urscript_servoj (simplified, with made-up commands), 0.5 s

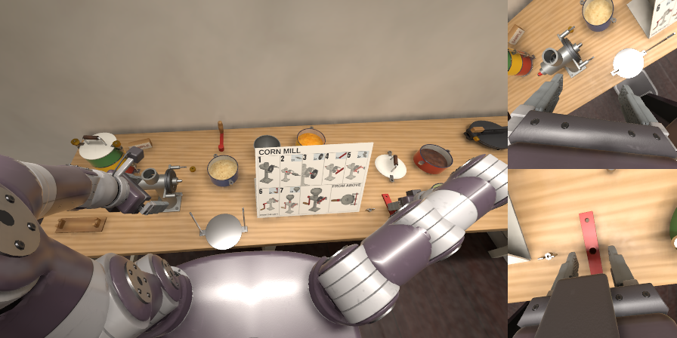R joints 61 78 -12 88 -138 -25 80, 357 -596 50, 31 2 -95, 1 -100 -1, 53. L joints 33 -13 8 148 45 28 64, 302 256 342, 42 -12 -90, -65 -73 -21, 94. Torso joints 896. Base. Head -3 56. Camera 13 -6 861, 56 -3 -83, -5 -100 0
right: servoj([1.0639, 1.3550, -0.2157, 1.5286, -2.4105, -0.4297, 1.4013])
right: rq_move(112)
left: servoj([0.5773, -0.2330, 0.1335, 2.5794, 0.7874, 0.4829, 1.1192])
left: rq_move(0)
set_torso([0.896])
set_base([0.000, 0.000, 0.0000])
set_head([-0.0504, 0.9705])

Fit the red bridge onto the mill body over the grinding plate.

right: servoj([1.0428, 1.4554, -0.2068, 1.4189, -2.4109, -0.4248, 1.4224])
left: servoj([0.5779, -0.2321, 0.1340, 2.5787, 0.7878, 0.4826, 1.1183])
